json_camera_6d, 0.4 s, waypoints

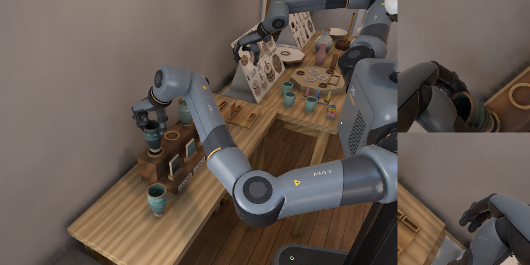R 196 -297 1240, 6 70 71, -87 -31 39, 59, tips 17 9 124, 27 85 125, 6 85 125, -13 41 67. L -140 -14 917, 2 81 59, 82 33 -47, 46, tips 17 -13 123, 26 -74 125, 6 -76 125, -13 -42 57. Camera 723, -2 -80 -60
{"right": {"position": [0.196, -0.297, 1.240], "rotation": [-0.491, 0.643, -0.588, -0.869, -0.311, 0.385], "gripper": 0.059, "thumb": [0.017, 0.009, 0.124], "index": [0.027, 0.085, 0.125], "middle": [0.006, 0.085, 0.125], "ring": [-0.013, 0.041, 0.067]}, "left": {"position": [-0.140, -0.014, 0.917], "rotation": [0.572, -0.494, 0.654, 0.820, 0.327, -0.470], "gripper": 0.046, "thumb": [0.017, -0.013, 0.123], "index": [0.026, -0.074, 0.125], "middle": [0.006, -0.076, 0.125], "ring": [-0.013, -0.042, 0.057]}}

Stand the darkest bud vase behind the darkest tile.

{"right": {"position": [0.197, -0.297, 1.240], "rotation": [-0.491, 0.643, -0.588, -0.869, -0.311, 0.385], "gripper": 0.059, "thumb": [0.017, 0.009, 0.124], "index": [0.027, 0.085, 0.125], "middle": [0.006, 0.085, 0.125], "ring": [-0.013, 0.041, 0.066]}, "left": {"position": [-0.140, -0.008, 0.923], "rotation": [0.578, -0.484, 0.657, 0.816, 0.333, -0.473], "gripper": 0.031, "thumb": [0.018, -0.031, 0.121], "index": [0.025, -0.065, 0.123], "middle": [0.006, -0.066, 0.122], "ring": [-0.013, -0.041, 0.058]}}
